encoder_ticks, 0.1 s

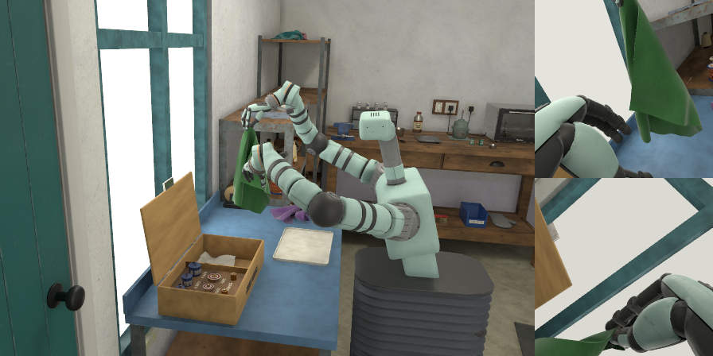R joints 119 42 -33 72 94 -103 52, 641 -54 452, 39 12 -91, 79 47 40, 0, tips 10 34 105, 19 39 104, 3 39 105. L joints 113 76 -68 96 139 -60 35, 570 103 298, -13 -49 -86, -81 55 -20, 45, tips 13 -11 104, 18 -68 105, 3 -68 106. Torso joints 130. Base. Camera 291 1589 758, 16 -95 -28, -98 -17 3
3404,2523,1673,2865,3119,871,2636,0,10,34,105,19,39,104,3,39,105,3330,2907,1275,3139,3625,1366,2445,45,13,-11,104,18,-68,105,3,-68,106,130,0,0,2048

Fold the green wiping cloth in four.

3390,2524,1701,2854,3152,888,2564,0,15,57,95,15,25,97,4,33,102,3330,2892,1269,3126,3625,1391,2484,44,12,-11,104,18,-68,105,3,-67,106,130,0,0,2048
